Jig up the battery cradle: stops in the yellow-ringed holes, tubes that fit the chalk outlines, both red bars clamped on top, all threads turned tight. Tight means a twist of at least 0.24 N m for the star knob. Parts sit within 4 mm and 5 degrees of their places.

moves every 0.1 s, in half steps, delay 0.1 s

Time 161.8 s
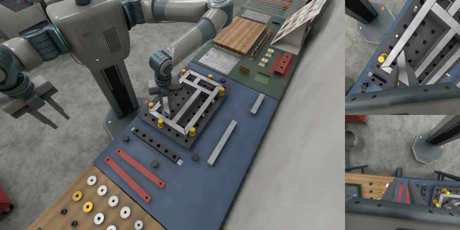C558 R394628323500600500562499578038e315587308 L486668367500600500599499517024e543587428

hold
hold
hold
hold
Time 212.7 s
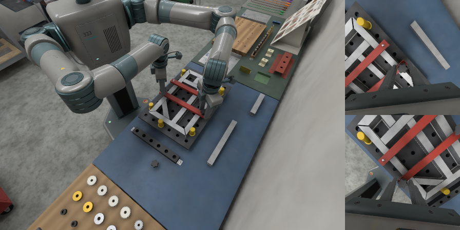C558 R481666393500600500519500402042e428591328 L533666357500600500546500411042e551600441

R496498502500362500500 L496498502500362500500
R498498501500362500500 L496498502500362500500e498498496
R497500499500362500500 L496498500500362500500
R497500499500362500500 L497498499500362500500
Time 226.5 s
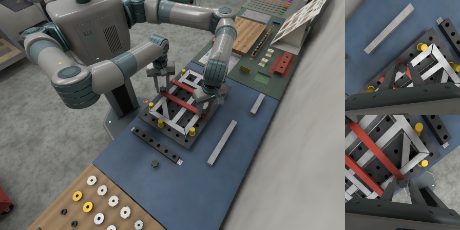C558 R481667393500600500402500481042e428586329 L532667357499600500410500456042e551602440

R498500501500364500500 L498498501499366498500e498500496
R498500501500362500500 L498498501499362498500
R496498500500362500500 L498496501500362500500
R496498500500362500500 L496496502500362500500e498496494
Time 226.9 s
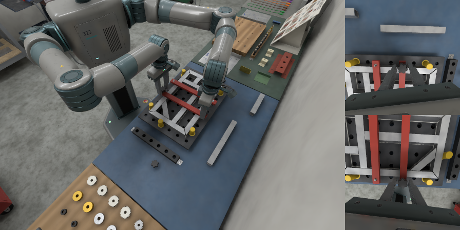C558 R481667393500600500443500418042e428589328 L533667357500600500467500406042e551601440

R496498502500360500500 L496496502500362500500
R498500501500360500500 L496498502502360499500
R498498501500362500500 L496498502500360500500
R498498501500362500500 L498498501500362500500e498498496
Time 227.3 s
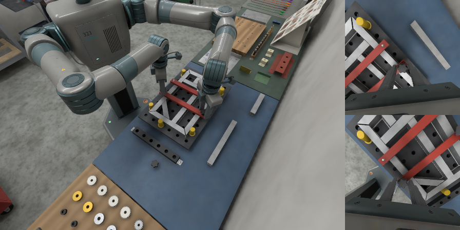C558 R481667393500600500520500402042e428592328 L532667357500600500545500411042e551600440

R498498501500362500500 L498498501500362500500
R497498499500362500500 L498498501500362500500
R496498500500362500500 L496498500500362500500e498496494
R496498500500362500500 L496498500500362500500
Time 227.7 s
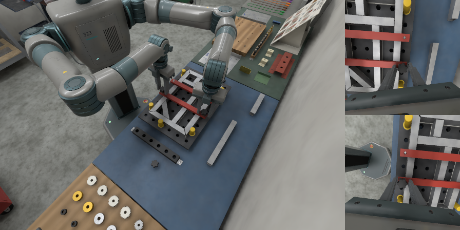C558 R481667393500600500584500446042e428594328 L533667357500600500596500471042e551600441

R496498502500362500500 L496498500500362500500
R498498501500362500500 L496496502500360500500
R498498501500360500500e500506500 L498496501500360500500e499496498
R498498501500360500500 L498498501500362500500
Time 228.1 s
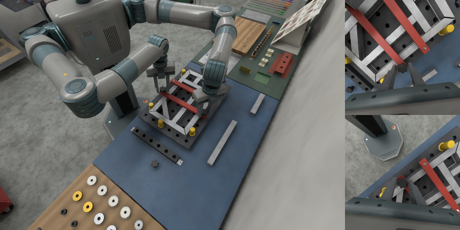C558 R481667393500600500597500524042e428596327 L532667357500600500587500549042e551600440

R496498500500362500500 L498498501500362500500
R496498500500362500500 L496498500500362500500
R497500499500362500500 L496498500500362500500e498500496
R498500501500362500500 L498498501500362500500
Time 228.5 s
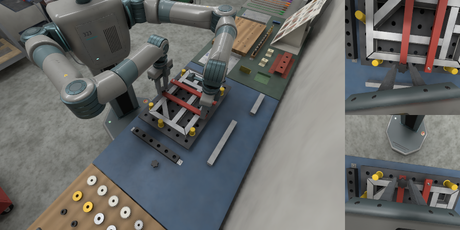C558 R481667393500600500550500587042e428597327 L532667357500600500525500597042e551599440

R498498501500362500500 L498496501500362500500e498492494
R498498501500362500500 L498498501500360500500
R498498501499382498500 L496496502500382500500
R498498501499424498500 L496498502500424500500
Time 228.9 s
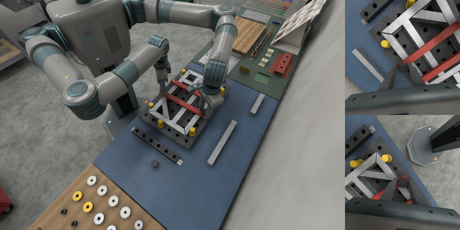C558 R481667393500600500473500596042e428599327 L533667357500600500448500585042e551598440

hold
R496498500500488500500
hold
hold
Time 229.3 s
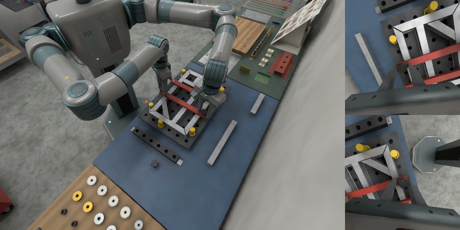C558 R481667393500600500451500587042e428599327 L533667357500600500429500571042e551598440

R498498501500500500476 L497498499500500500476
hold
R498498501
hold
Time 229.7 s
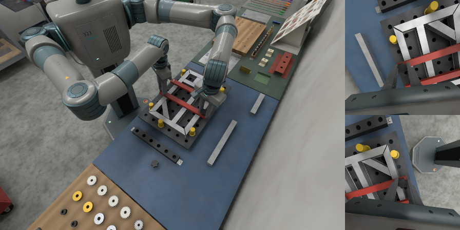C558 R481667393500600500451500587030e428599327 L533667357500600500429500571030e551598440

R498498501500520500500 L496498502500520500500
R498498501500562500500 L496498502500562500500
R498498501500602500500 L496498502500602500500e499504498
R498498501500626500500 L496498502500626500500
